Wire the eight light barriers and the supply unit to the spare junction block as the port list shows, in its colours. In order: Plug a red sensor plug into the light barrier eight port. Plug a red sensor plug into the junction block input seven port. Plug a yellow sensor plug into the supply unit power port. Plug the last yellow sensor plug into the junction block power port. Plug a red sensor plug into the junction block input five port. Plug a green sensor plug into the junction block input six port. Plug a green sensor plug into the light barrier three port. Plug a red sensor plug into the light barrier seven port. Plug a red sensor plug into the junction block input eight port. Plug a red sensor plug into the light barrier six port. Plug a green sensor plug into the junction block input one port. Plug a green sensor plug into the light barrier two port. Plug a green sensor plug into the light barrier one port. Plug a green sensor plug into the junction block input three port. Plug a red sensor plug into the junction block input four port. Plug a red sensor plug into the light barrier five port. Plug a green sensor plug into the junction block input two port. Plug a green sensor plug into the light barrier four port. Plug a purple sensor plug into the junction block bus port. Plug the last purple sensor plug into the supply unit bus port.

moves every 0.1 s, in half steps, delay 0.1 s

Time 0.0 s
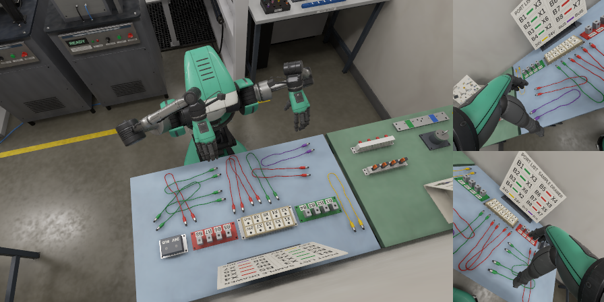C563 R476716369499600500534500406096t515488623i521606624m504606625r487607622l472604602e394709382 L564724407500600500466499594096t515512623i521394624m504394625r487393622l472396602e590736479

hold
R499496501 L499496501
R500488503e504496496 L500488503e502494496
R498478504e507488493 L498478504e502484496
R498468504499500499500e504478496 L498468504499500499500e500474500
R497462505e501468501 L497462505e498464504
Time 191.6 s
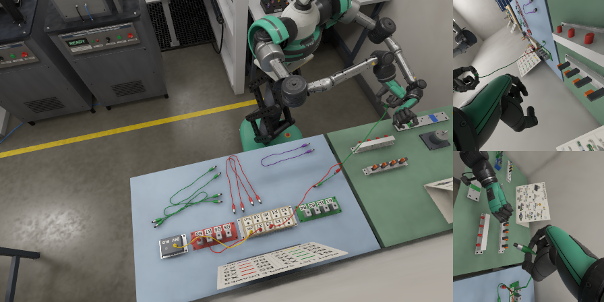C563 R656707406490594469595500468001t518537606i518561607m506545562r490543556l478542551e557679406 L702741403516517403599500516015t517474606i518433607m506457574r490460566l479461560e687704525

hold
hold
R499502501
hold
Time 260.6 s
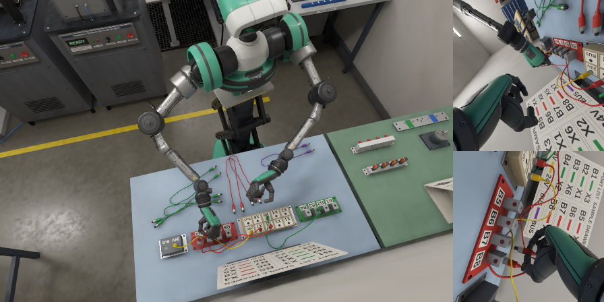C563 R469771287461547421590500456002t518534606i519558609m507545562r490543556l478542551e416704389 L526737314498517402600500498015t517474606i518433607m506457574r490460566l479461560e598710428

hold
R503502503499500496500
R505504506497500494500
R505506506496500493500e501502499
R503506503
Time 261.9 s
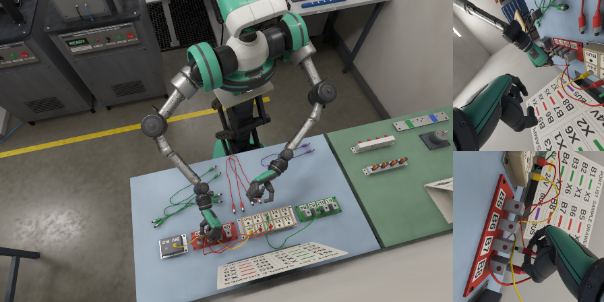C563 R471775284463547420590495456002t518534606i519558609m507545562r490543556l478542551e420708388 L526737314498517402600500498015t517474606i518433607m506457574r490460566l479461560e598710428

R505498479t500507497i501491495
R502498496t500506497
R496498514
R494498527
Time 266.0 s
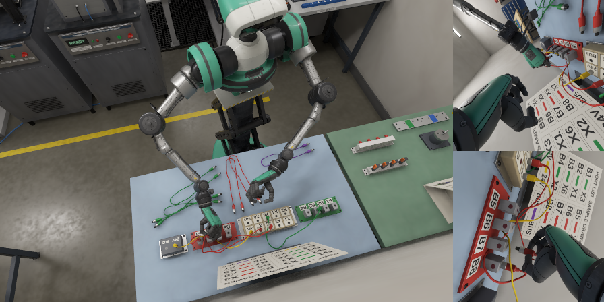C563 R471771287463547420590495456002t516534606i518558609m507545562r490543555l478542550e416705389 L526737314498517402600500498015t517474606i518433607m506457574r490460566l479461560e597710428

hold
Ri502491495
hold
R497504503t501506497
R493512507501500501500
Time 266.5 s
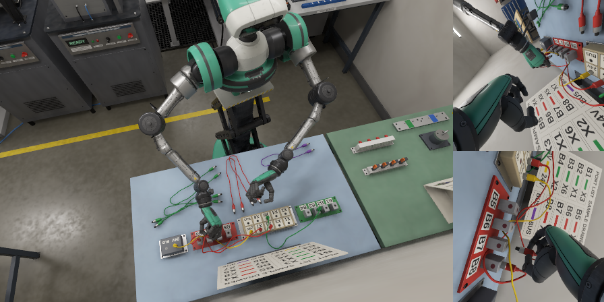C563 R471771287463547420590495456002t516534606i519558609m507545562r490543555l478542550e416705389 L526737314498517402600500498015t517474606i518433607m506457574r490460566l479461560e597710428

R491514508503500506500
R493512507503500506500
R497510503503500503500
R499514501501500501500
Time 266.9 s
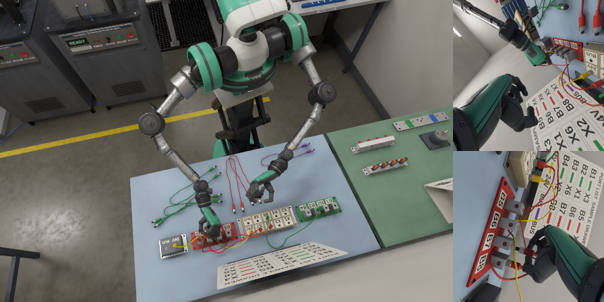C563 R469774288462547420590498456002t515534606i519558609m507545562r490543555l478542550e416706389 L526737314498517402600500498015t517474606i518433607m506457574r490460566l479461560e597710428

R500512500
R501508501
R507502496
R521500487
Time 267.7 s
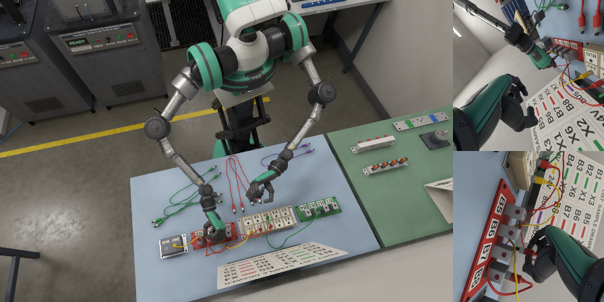C563 R476776283462547420590499456002t515534606i519558609m507545562r490543555l478542550e422710386 L526737314498517402600500498015t517474606i518433607m506457574r490460566l479461560e597710428

R496498504e496490498
R479498516
R472498520
R476500519
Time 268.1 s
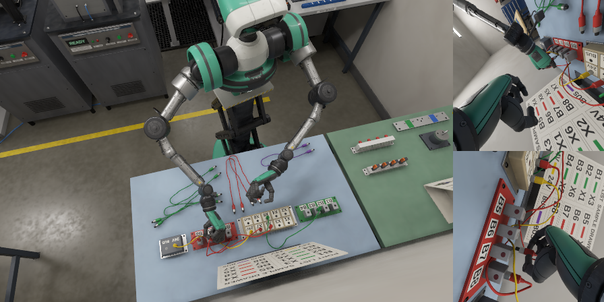C563 R473775286461547420590498456002t515534606i519558609m507545562r490543555l478542550e420708387 L526737314498517402600500498015t517474606i518433607m506457574r490460566l479461560e597710428

R487498512
hold
R499502501
hold
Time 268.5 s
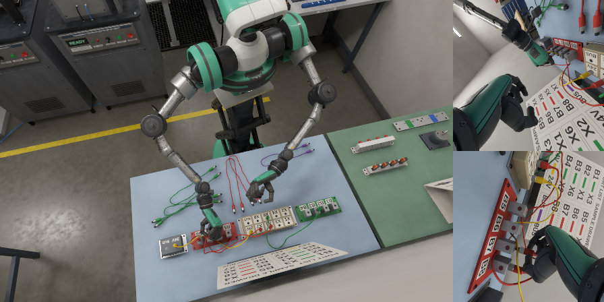C563 R471775287462547420590498456002t515534606i519558609m507545562r490543555l478542550e418707388 L526737314498517402600500498015t517474606i518433607m506457574r490460566l479461560e597710428

R500504500
R500506500
R499510501
R497514503
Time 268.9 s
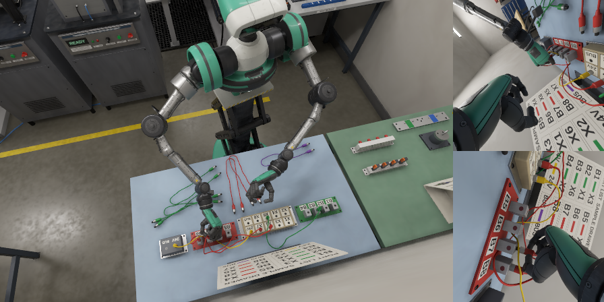C563 R471776287462547420590498456002t515534606i519558609m507545562r490543555l478542550e419708388 L526737314498517402600500498015t517474606i518433607m506457574r490460566l479461560e597710428

R497514503t500507497i501490494
Rt501508496i502488493
R499508501t502510496i503487493
Rt502511495i503486492
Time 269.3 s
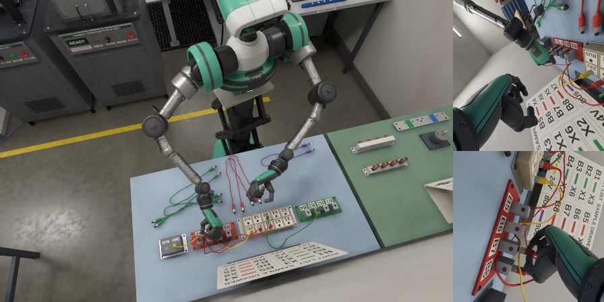C563 R471777287462547420590498456002t514534606i519558609m507545562r490543555l478542550e419708388 L526737314498517402600500498015t517474606i518433607m506457574r490460566l479461560e597710428

Rt503512494i502485491
hold
hold
Ri503485491
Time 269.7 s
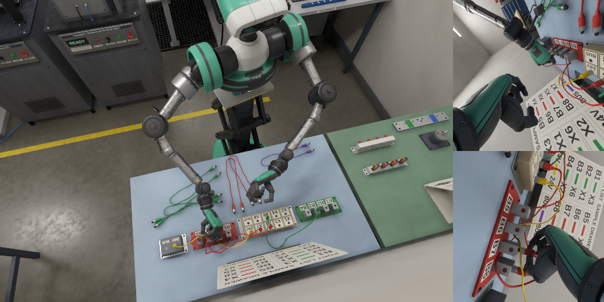C563 R471777287462547420590498456001t513535605i518558609m507545562r490543555l478542550e419708388 L526737314498517402600500498015t517474606i518433607m506457574r490460566l479461560e597710428

R494500500499500499500t504518490i504480486m500500501r500500501
R494498500497500494500t505520488i505478484
R493498498496500493500
R493500498496500493500t505520488
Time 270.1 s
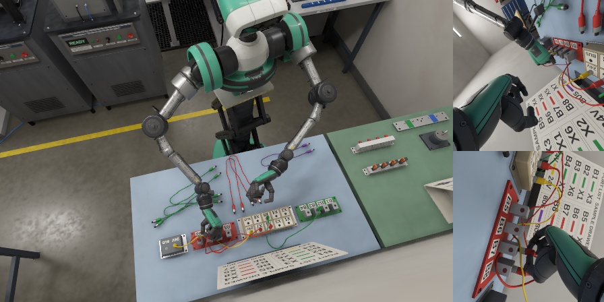C563 R471777287464547420590494456001t513535605i519557608m507545563r490543556l478542550e418709389 L526737314498517402600500498015t517474606i518433607m506457574r490460566l479461560e597710428

R493504501496500496500
R491510502i505478484
R491516502500500500500
R490522504
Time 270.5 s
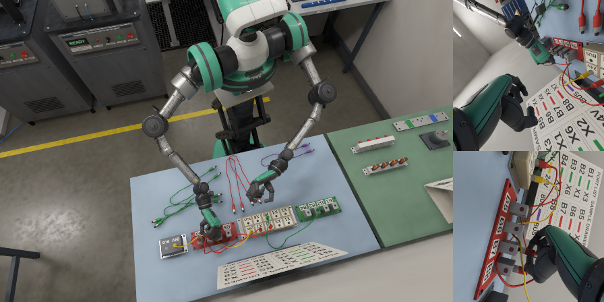C563 R471778287465546419589491456001t513535605i518558608m507545563r490543556l478542550e419710390 L526737314498517401600500498015t517474606i518433607m506457574r490460566l479461560e597710428

R490524501
R492526500
R494524503
R496518504
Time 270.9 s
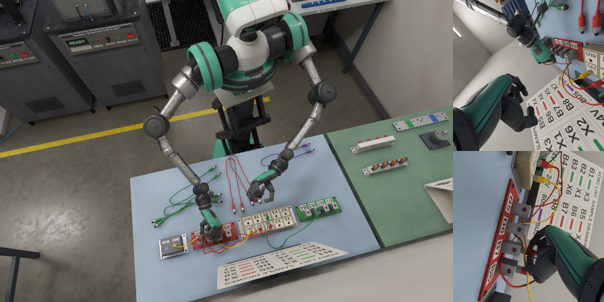C563 R471779287465546419589490456001t512536605i518558608m507545563r490543556l478542550e419711390 L526737314498517401600500498015t517474606i518433607m506457574r490460566l479461560e597710428

R494518505
R491518508
R488516505
R487516504
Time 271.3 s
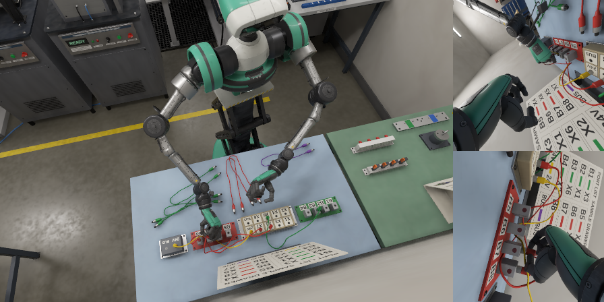C563 R471779287465546419589490456001t512536605i518558608m507545563r490543556l478542550e419711390 L526737314498517402600500498015t517474606i518433607m506457574r490460566l479461560e597710428

R486516502
R486518499
R489522499
R490526501
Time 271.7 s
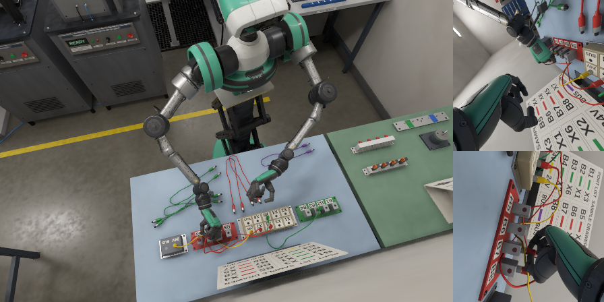C563 R471779287465546419589490456000t512536604i518558608m507545563r490543556l478542550e419711390 L526736314498517401600500498015t517474606i518433607m506457574r490460566l479461560e598710428

Rt507519489i505477485
R490522501
R493512501
R497504500
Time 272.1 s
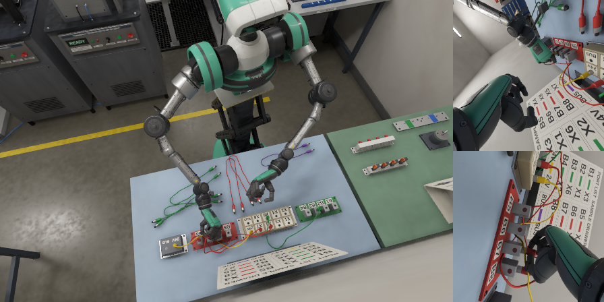C563 R471779287465547419589490456001t513536605i518558608m507545563r490543556l478542550e419711390 L526736314498517401600500498015t517474606i518433607m506457574r490460566l479461560e597710428

R499498499
R499496499
R499494499
hold
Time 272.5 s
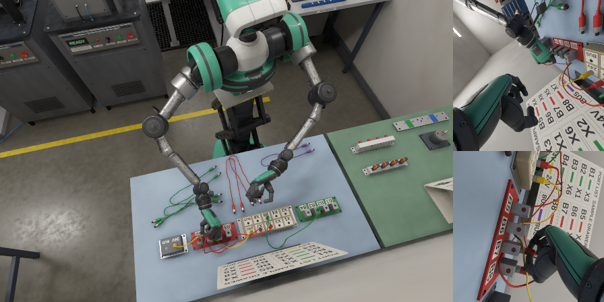C563 R471779287465547419589491456001t514535605i519558608m507545563r490543556l478542550e419710390 L526737314498517402600500498015t517474606i518433607m506457574r490460566l479461560e597710428

hold
hold
R499498499501500504500t504516491i504483489
R499498499505500509500t501506497i501493497
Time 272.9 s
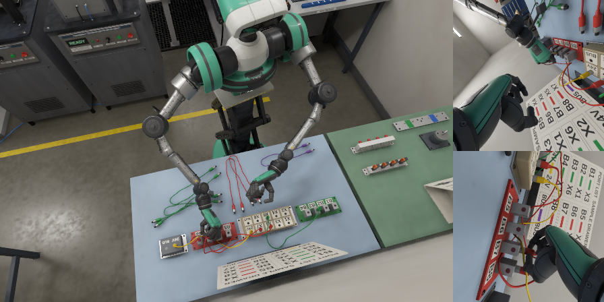C563 R471778287464547419590493456001t515535605i518558608m507545563r490543556l478542550e419710390 L526737314498517402600500498015t517474606i518433607m506457574r490460566l479461560e597710428

R500498500507500510500t500499500i501500500
R500500500504500510500t500499500i500501500
R499500499503500506500t500498500i500501500
R499498499t500498499i500501499
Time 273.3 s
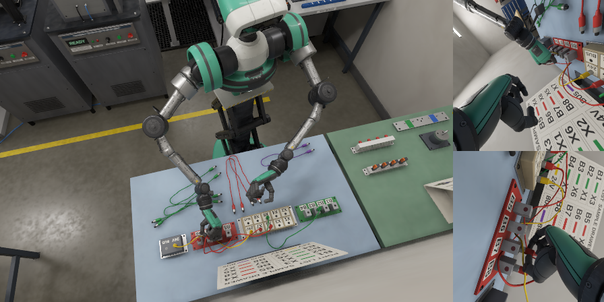C563 R471778287461547420590500456004t515533606i518560609m507545563r490543556l478542550e419709388 L526737314498517402600500498015t517474606i518433607m506457574r490460566l479461560e597710428

R500488500t500494500i499506499m500499502r500499501l500499501
R501478501t501490501i499509499m500499505r500500503l501497503
R504458507504500499500t502494501i499507499m500498507r500499504l500499504
R508440517507500496500t502499501i500503500m500499507r500499503l501499503
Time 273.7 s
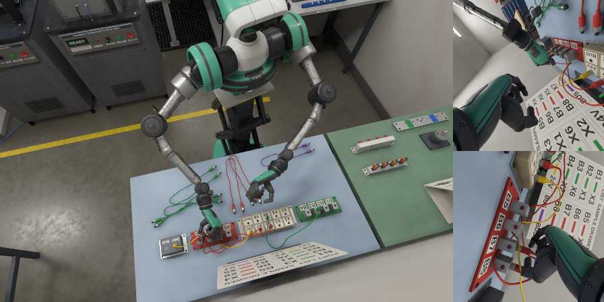C563 R471774287461548421590500456016t516525606i517568608m507543568r490543559l478540553e417706388 L526737314498517402600500498015t517474606i518433607m506457574r490460566l479461560e597710428

R518426535515500492500i500499500m500500506r500497504l501500505
R528424555520500490500r500498504
R536434573525500489500r500499505l500500504
R539450580525500489500r500500502
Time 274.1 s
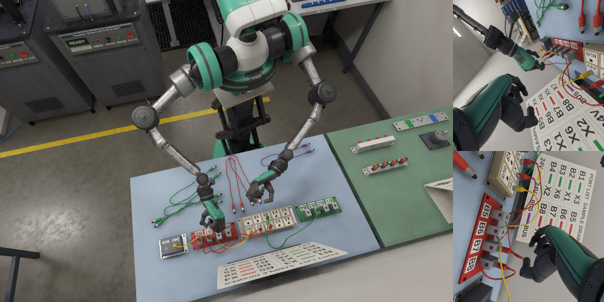C563 R476760298465560428590500456014t517526607i517567608m507543574r490540564l479539558e411694391 L526737314498517402600500498015t517474606i518433607m506457574r490460566l479461560e597710428

R534468568519500491500r500500502
R524482545512500495500
R513494523506500497500
R504498507m500500501
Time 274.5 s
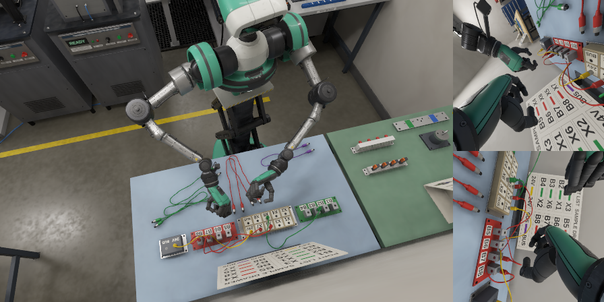C563 R481755309468568434590500456014t517527607i517567608m507543574r490540566l478539559e408690393 L526737314498517402600500498015t517474606i518433607m506457574r490460566l479461560e597710428

hold
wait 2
B499497499
B498493498
B497488497
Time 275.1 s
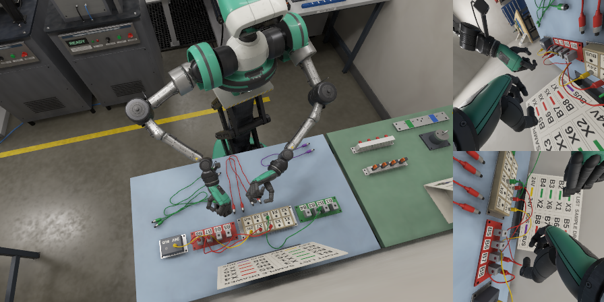C563 R480755309467568434590500456014t517527607i517567608m507543575r490540566l478539559e407690393 L525737314498517402600500498015t517474606i518433607m506457574r490460566l479461560e596710428

R494502500501500499500 B496484495
B495479494
B494474492
B492470491
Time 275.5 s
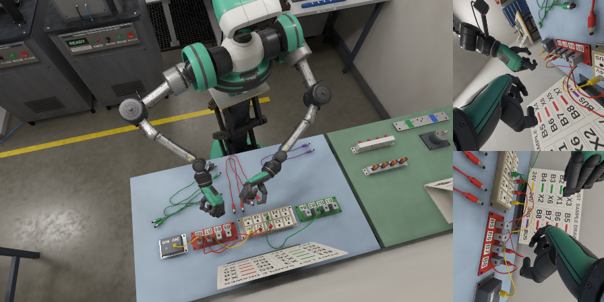C563 R471755307467568435589500454014t517527607i517567608m507543575r490540566l478539559e397690393 L516737312496517402600500496015t517474606i518433607m506457574r490460566l479461560e587710424

B491466490
R497498500 B490463489
B490459488
B489456487
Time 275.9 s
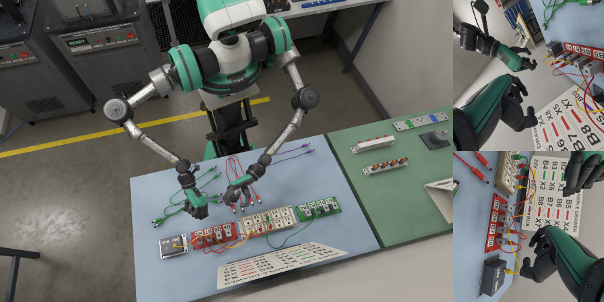C563 R451755306465568436588500452014t517527607i517567608m507543575r490540566l478539559e380690393 L496737309493517402600500493015t517474606i518433607m506457574r490460566l479461560e570710419

B488454487
B487452486
B487451485
B487449485
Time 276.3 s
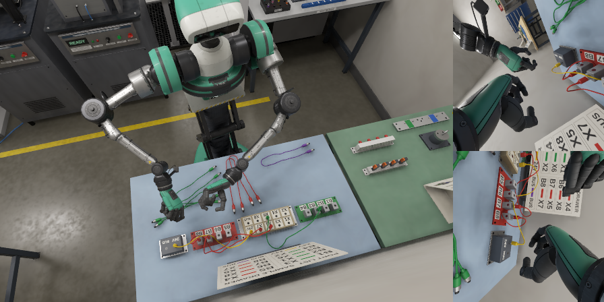C563 R425755304462568438586500448014t517527607i517567608m507543575r490540566l478539559e357690395 L471737305489517402599500489015t517474606i518433607m506457574r490460566l479461560e549710412

B487449485
B487449485
B487450485
B487451485
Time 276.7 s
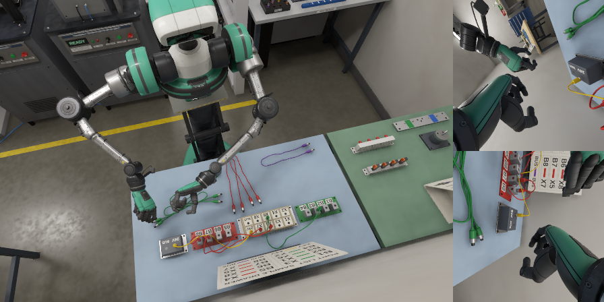C563 R397755304460568439583500445014t517527607i517567608m507543575r490540566l478539559e333690397 L442737303485517403599500485015t517474606i518433607m506457574r490460566l479461560e525710407

B487452486
B488454487
B489457487
B490460488
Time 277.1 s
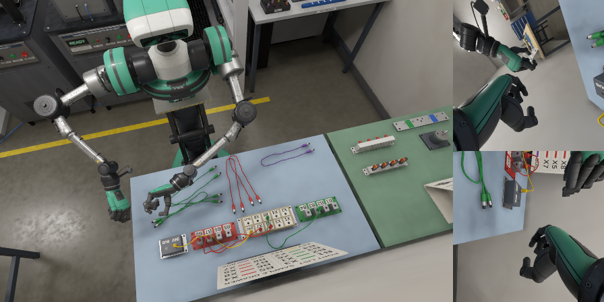C563 R371755305457568441581500441014t517527607i517567608m507543575r490540566l478539559e311690400 L416737302481517403598500481015t517474606i518433607m506457574r490460566l479461560e503710402

B490463489
B491466490
B492471491
B494475493
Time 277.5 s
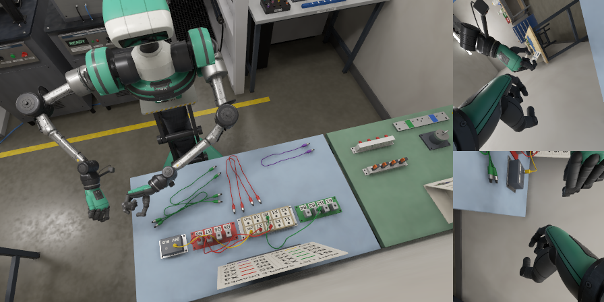C563 R350755306455568442579500439014t517527607i517567608m507543575r490540566l478539559e295690403 L395737302478517404598500478015t517474606i518433607m506457574r490460566l479461560e487710400

B495479494
B496484495
B497489497
B499494498
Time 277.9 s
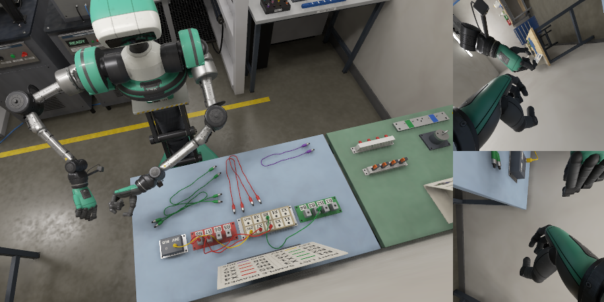C563 R340756307455568443578500438014t517527607i517567608m507543575r490540566l478539559e287690405 L385737302477517404597500476015t517474606i518433607m506457574r490460566l479461560e479710399

R504498502
hold
hold
hold
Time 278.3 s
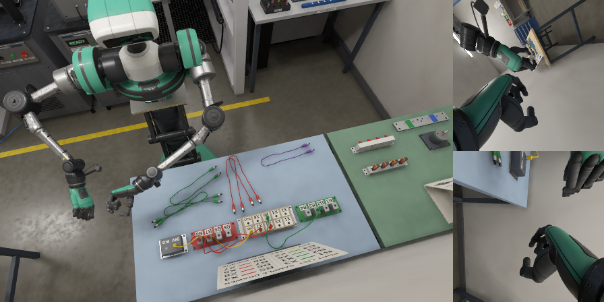C563 R339755307454568443578500437014t517527607i517567608m507543575r490540566l478539559e286690405 L384737302476517404597500476015t517474606i518433607m506457574r490460566l479461560e478710398

hold
L508498503503494500500
L521498505507484499500t499503500i499497500
L540498512514470498500t499508500i499491500
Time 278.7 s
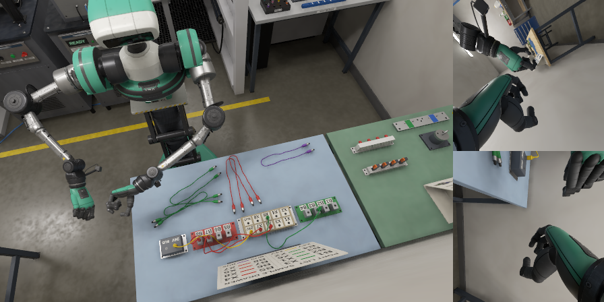C563 R339755307454568443578500437014t517527607i517567608m507543575r490540566l478539559e286690405 L385737303479519404598500479015t517474606i517433607m506457574r490460566l479461560e480709398

L557498519521458500500t498512505i498486505
L572500524525446501500t498515512i498484514
L579502526530440503500t499513515i499487515
L583504527532438506500
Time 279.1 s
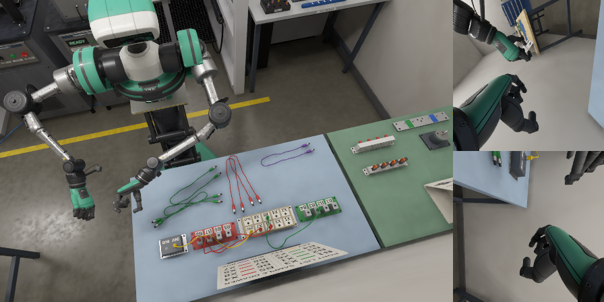C563 R339755307454568443578500437014t517527607i517567608m507543575r490540566l478539559e286690405 L399737307510534406599501511038t515489615i515415618m506457574r490460566l479461560e488705399

L585502526531436510500
L585504526529434512500
L586506527529434514500t500501501e505506506
L586506527524436518500e507504505
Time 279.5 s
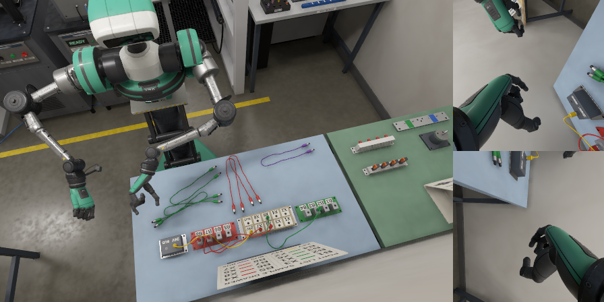C563 R339755307454568443578500437014t517527607i517567608m507543575r490540566l478539559e286690405 L418739313544554428585501553046t515494623i515411624m506457574r490460566l479461560e491706401

L585504526523436523500
L586508525521436524500
L588508526520434525500
L588508526514434528500
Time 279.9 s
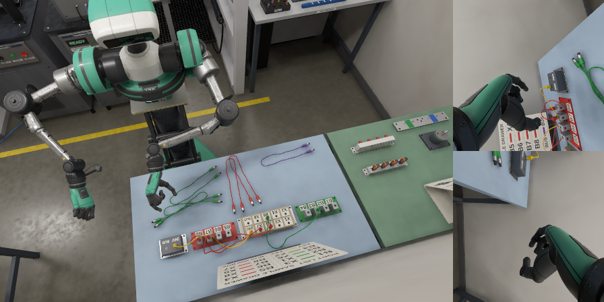C563 R339755307454568443578500437014t517527607i517567608m507543575r490540566l478539559e286690405 L436741320559572462553501585047t515495624i515411624m506457574r490460566l479461560e493708404

L586510527511436530500
L589512528508436530500e523512523
L589512528505436530500e527510524
L589512528501436531500
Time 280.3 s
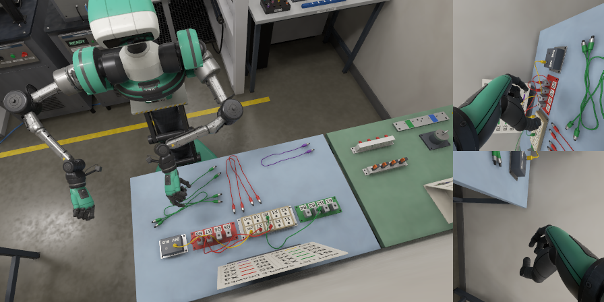C563 R339755307454568443578500437014t517527607i517567608m507543575r490540566l478539559e286690405 L454744327552585494510501599047t515495624i515411624m506457574r490460566l479461560e498711409

L588514529498436531500
L588514529494436529500
L586516527491436529500
L586518527487436528500
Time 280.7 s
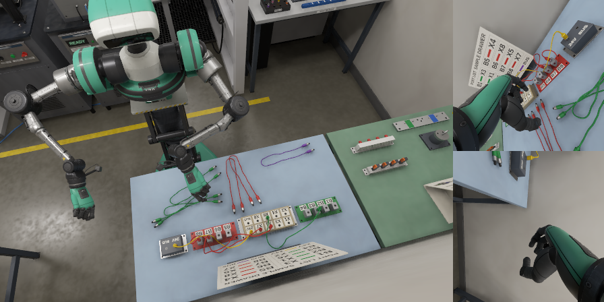C563 R339755307454568443578500437014t517527607i517567608m507543575r490540566l478539559e286690405 L471747334530595510465501594047t515495624i515411624m506457574r490460566l479461560e505716417

L585518529483436526500e533512549
L586520530480438523500
L586522530479438521500
L583526530476438519500
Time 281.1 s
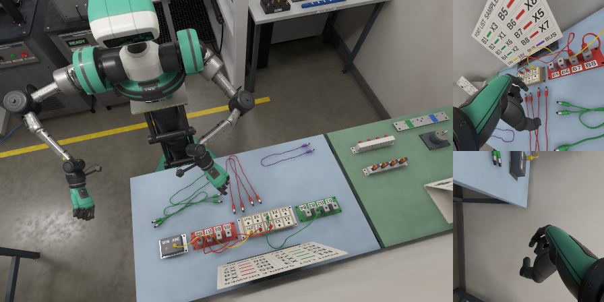C563 R339755307454568443578500437014t517527607i517567608m507543575r490540566l478539559e286690405 L488751340507600506427501569047t515495624i515411624m506457574r490460566l479461560e511718428

L582526529475438517500
L581528527474438513500
L579532526471436510500
L576538525470436505500e506514540
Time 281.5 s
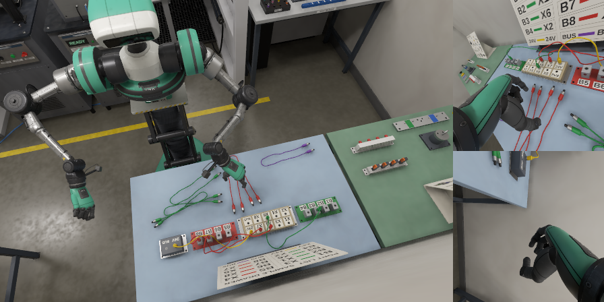C563 R339755307454568443578500437014t517527607i517567608m507543575r490540566l478539559e286690405 L504757345497599488405500530047t515495624i515411624m506457574r490460566l479461560e514722438

L575544524469438501500e504514534
L568552522469438498500
L559558517469438495500
L546558512472442493500
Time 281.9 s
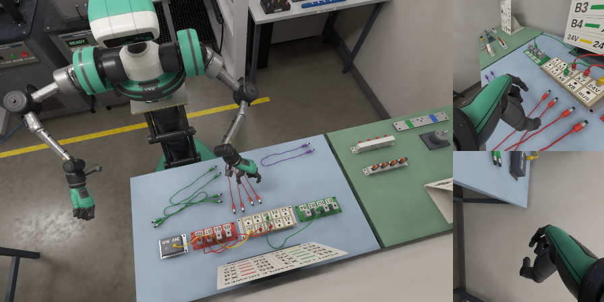C563 R339755307454568443578500437014t517527607i517567608m507543575r490540566l478539559e286690405 L520767349506594466401501485047t515495624i515411624m506457574r490460566l479461560e513727444

L535554506476450492500
L521544503483464493500
L511528501489478497500
L504514502495490497500
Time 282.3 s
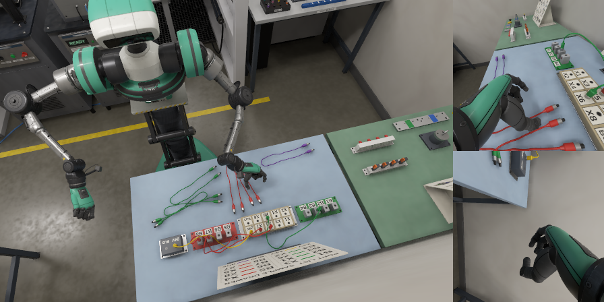C563 R339755307454568443578500437014t517527607i517567608m507543575r490540566l478539559e286690405 L527777350522587457411500454047t515495624i515411624m506457574r490460566l479461560e507732442

L501504501499496499500
hold
hold
L508506491500502500500
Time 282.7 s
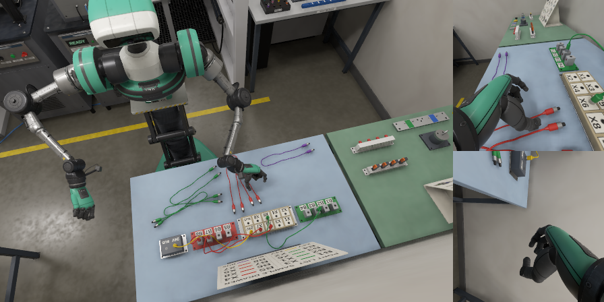C563 R339755307454568443578500437014t517527607i517567608m507543575r490540566l478539559e286690405 L528778350524587456413500451047t515495624i515411624m506457574r490460566l479461560e507732442

L517516480
L529528466500504500500
L535536461500504500500
L530538468500504500500e490494471
